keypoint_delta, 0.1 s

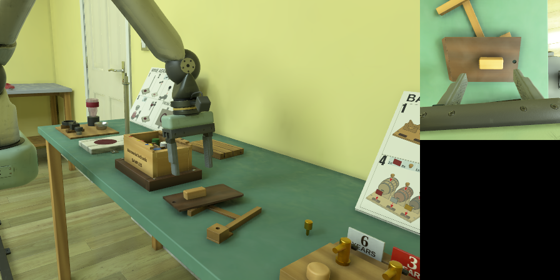R -33 246 732, 12 99 -8, -84 5 -54, 76. Camera 332, 1 24 97, 100 -3 0

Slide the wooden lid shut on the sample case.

R505512493500501498493502509
